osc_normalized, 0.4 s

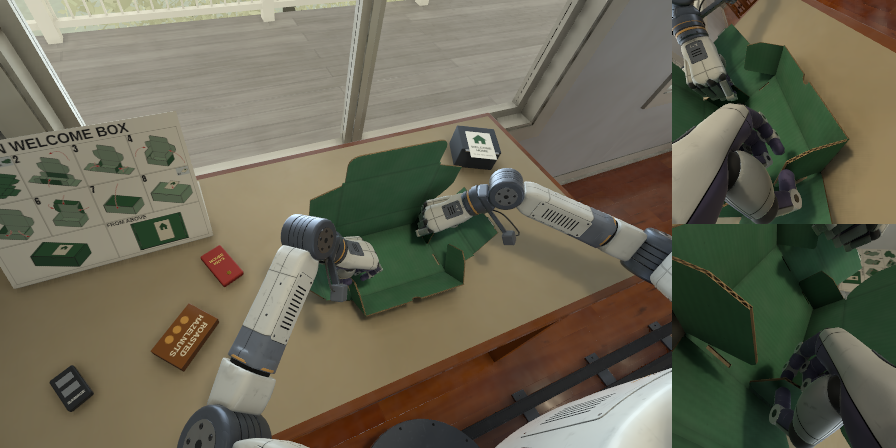R 568 -119 37, 36 -1 -93, 2 100 0, 0, tips 18 37 106, 20 51 108, 6 46 61, -10 43 56, -22 42 51. L 481 124 75, 0 0 -100, 3 100 0, 8, tips 17 -30 106, 18 -64 108, 6 -43 74, -10 -41 66, -21 -40 59. Base. Camera 179 353 775, 52 -28 -80, -37 -92 9

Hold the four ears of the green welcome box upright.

[0.000, 0.000, 0.000, 0.000, 0.000, 0.000, 1.00, 0.000, 0.000, 0.000, 0.000, 0.000, 0.000, 0.000, 0.000, 0.000, 0.000, 0.000, 0.000, 0.000, 0.000, 0.000, 0.001, 0.001, -0.028, 0.000, 0.000, 0.000, 0.95, 0.000, -0.012, 0.000, 0.005, 0.041, 0.001, 0.000, 0.000, 0.000, 0.000, 0.000, 0.000, 0.000, 0.000, 0.000, 0.000, 0.000, 0.000]
